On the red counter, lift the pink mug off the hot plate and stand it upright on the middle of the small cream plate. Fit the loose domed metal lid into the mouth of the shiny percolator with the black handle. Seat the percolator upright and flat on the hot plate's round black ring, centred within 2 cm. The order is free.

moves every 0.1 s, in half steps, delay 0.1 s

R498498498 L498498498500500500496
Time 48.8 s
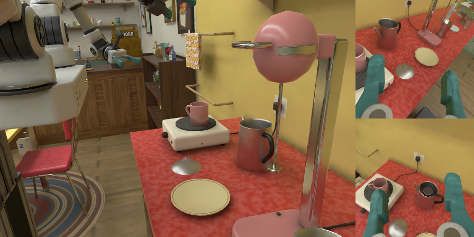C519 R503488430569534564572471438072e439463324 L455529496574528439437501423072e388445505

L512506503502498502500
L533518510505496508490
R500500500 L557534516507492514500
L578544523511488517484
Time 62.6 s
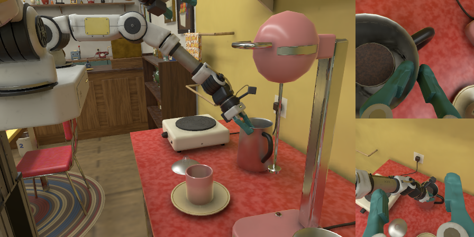C519 R504489430569535564572471438072e439463324 L556579441556573460444498417004e464494467

L476394530
L461392549502498498500
L450408563500498498500
L439430580500498498500
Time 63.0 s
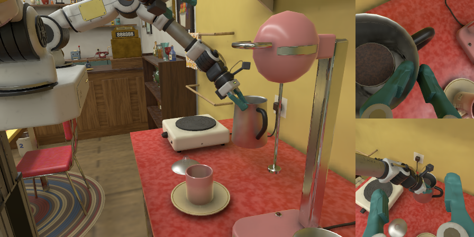C519 R504489429569534564573471438072e439463324 L550560449557573462446499416004e458473474

L432448591500498500500e450434569
L426468597500496500500
L424480597500496500500
L422488597500496498500
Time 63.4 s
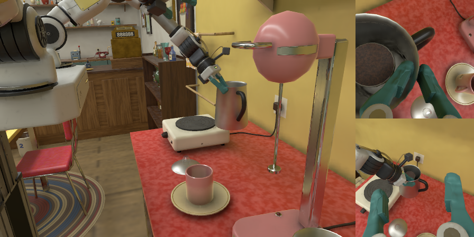C519 R504489430569535564573471438072e439463324 L536553468558573464448499415004e448462488

L422490597502496500500
L422494599502496500500
L424498599502496500500
L426504595500494498500
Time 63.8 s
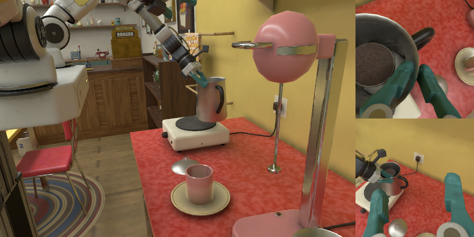C519 R503489430569535564573471438072e439463324 L521552487559573465450499413004e437456498

L430508591
L446516568502496500500
L465520544502498500500
L483514519
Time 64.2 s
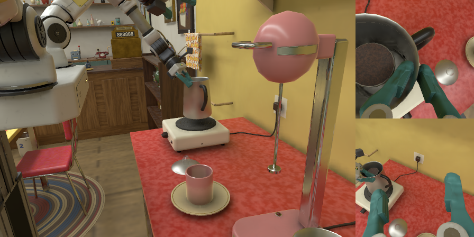C519 R503489430569535564572471438072e439463324 L510555501560573467453499412004e431457504

L492504507
hold
hold
hold
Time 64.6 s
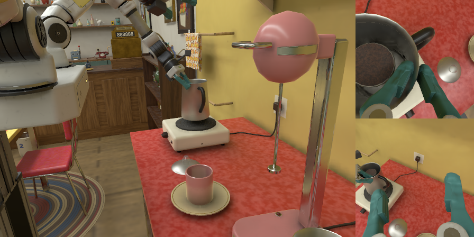C519 R503489430569535564572471438072e439463324 L510556502560573467453499412004e431457505

hold
hold
L498496498
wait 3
L496510498
L496524496
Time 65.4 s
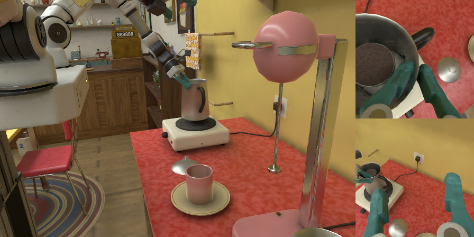C519 R503489430569535564572471438072e439463324 L510557502560573467453499412004e431458505

L496530496
L496528496502500500516e501524522
L496516498
L496504498
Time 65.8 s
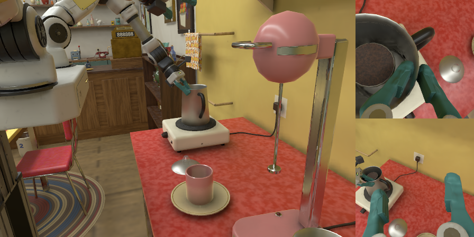C519 R504489430569535564572471438072e439463324 L509563501560573467453499412004e432462509

hold
hold
hold
hold
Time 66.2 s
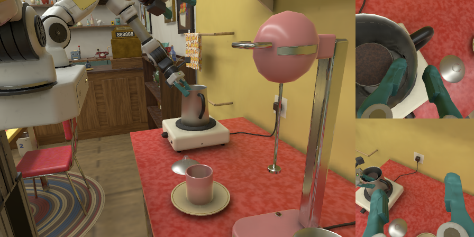C519 R503489430569535564572471438072e439463324 L509563501560573467453500412022e432462509

hold
L492476503
L486450507
L484422505
L486410493500502500506
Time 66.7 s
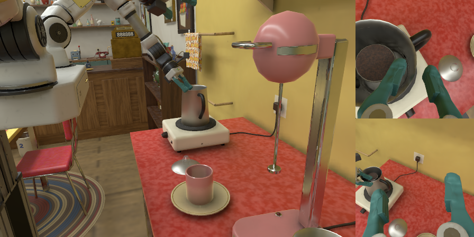C519 R504489430569535564572471438072e439463324 L507555502560573468453500412022e429455505

L490428463500512502500
L489464431502520504511
L490514414502524504500
L488550415504526504504
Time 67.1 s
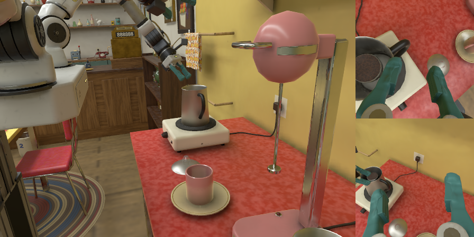C519 R503489430569535564572471438072e439463324 L506547491555574462444500417033e428448497

L489572419502524504500
L487576419502524504505
L485574421504522502500
L485574419504524502504
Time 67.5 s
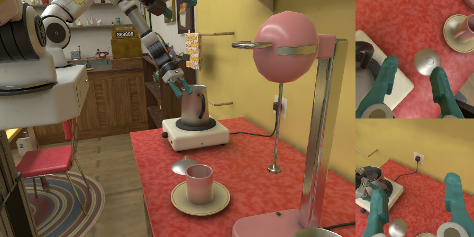C519 R504489430569535564572471438072e439463324 L504562474547576455431500428042e436457501

L487576423504522504500e543566517
L487582429502522504503e545574513
L490586439502518502500
L491592449502516502500
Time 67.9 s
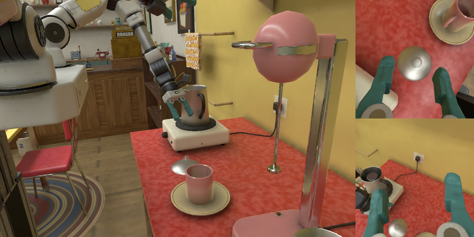C519 R503489430569535564572471438072e439463324 L502579460538578450421500439049e444472504

L491594460502512502500
L494590474502508500500
L495572488
L496550496
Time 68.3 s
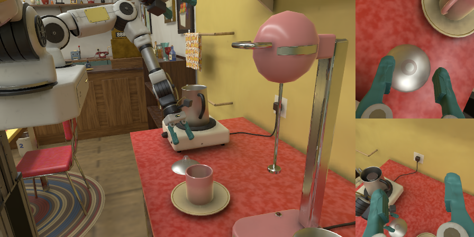C519 R504489430569535564572471438072e439463324 L501597453534579449417500445049e450490505

L498524500
L498508502
hold
hold
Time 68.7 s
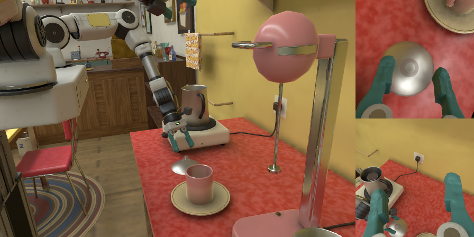C519 R503489430569535564572471438072e439463324 L501601453534579449417500444049e450494506

hold
L502514496
L503530492
L505544488
L505544490500500500491
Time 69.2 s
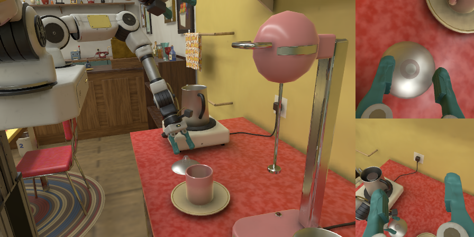C519 R503489430569535564572471438072e439463324 L502605452534579449417500444049e451499505

L503536490
L502524494
hold
L500502500
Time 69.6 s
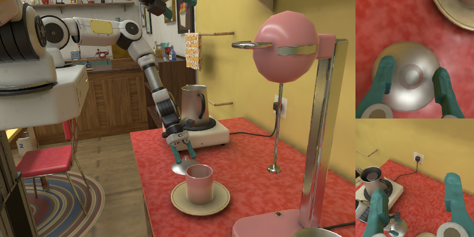C519 R504489430569535564572471438072e439463324 L503612451534579449417500444041e452504503

hold
L498498500500500500460
hold
hold
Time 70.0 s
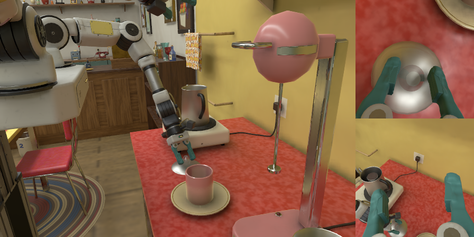C519 R503489430569535564572471438072e439463324 L503612451534579449417500445028e452504502

hold
hold
hold
L498472500
L498442500
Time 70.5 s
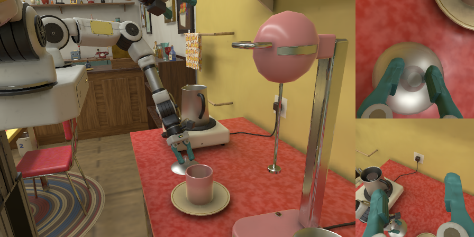C519 R504489430569535564572471438072e439463324 L503610451534579449417500444027e452503503

L498412500
L498394498500500500500
L498384498
L498380498
